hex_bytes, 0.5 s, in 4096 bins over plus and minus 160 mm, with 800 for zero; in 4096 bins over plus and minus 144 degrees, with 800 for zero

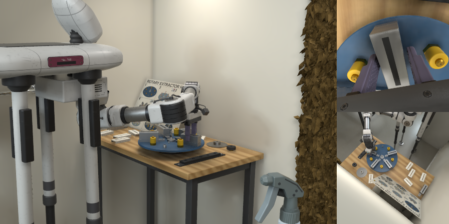R 108 518 1993, 0 100 0, -53 0 -85, 43. Base. Camera 595, 0 20 98, 100 -1 0

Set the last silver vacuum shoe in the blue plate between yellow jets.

7D67F26118008008009AC800800800
